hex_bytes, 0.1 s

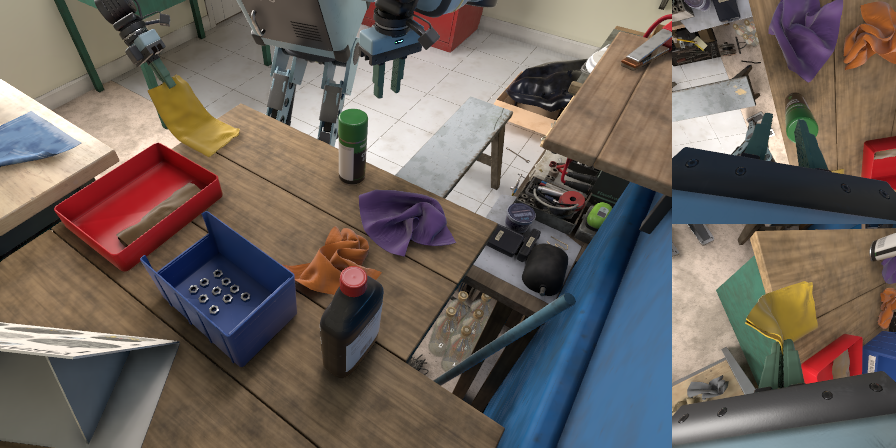R -439 633 1043, 47 81 -34, 65 -58 -49, 3. L 97 496 794, 0 100 -1, -88 -1 -48, 30. Base. Camera 750, -1 75 66, 100 1 0

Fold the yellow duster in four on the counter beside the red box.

80487081E8B07FB7FFFFF800800800800800800BA9800800800
